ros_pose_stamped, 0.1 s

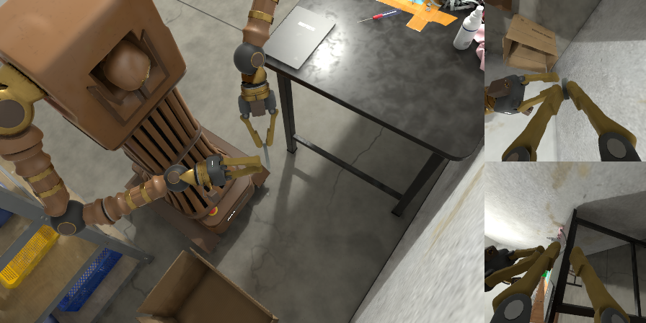R 466 34 808, 71 71 -3, 4 -7 -100, 18. L 460 86 852, 40 -44 -80, 72 70 -3, 8. Camera 791 -197 1681, -37 23 -90, 78 60 -17
right_pose: {position: {x: 0.4659, y: 0.0340, z: 0.8082}, orientation: {x: -0.672, y: 0.249, z: -0.292, w: 0.633}}
right_gripper: {position: 0.0180}
left_pose: {position: {x: 0.4603, y: 0.0864, z: 0.8518}, orientation: {x: 0.365, y: 0.877, z: -0.135, w: 0.282}}
left_gripper: {position: 0.0076}

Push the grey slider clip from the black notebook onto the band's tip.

right_pose: {position: {x: 0.4725, y: 0.0104, z: 0.8145}, orientation: {x: -0.672, y: 0.248, z: -0.293, w: 0.633}}
left_pose: {position: {x: 0.4595, y: 0.0853, z: 0.8482}, orientation: {x: 0.378, y: 0.872, z: -0.134, w: 0.282}}
left_gripper: {position: 0.0000}
